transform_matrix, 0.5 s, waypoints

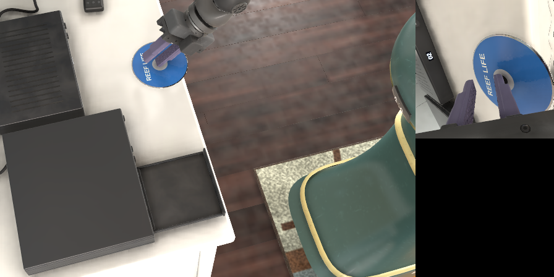R 535 -299 27, 69 0 -72, -72 0 -69, 27. Camera 687 421 1096, -17 -42 -89, -96 28 5
matrix: 0.003 -0.720 0.694 0.535 -1.000 -0.005 0.000 -0.299 0.004 -0.694 -0.720 0.027; gripper: 0.027

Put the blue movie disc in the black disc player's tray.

matrix: 0.003 -0.726 0.688 0.517 -1.000 -0.003 0.001 -0.300 0.002 -0.688 -0.726 0.024; gripper: 0.028
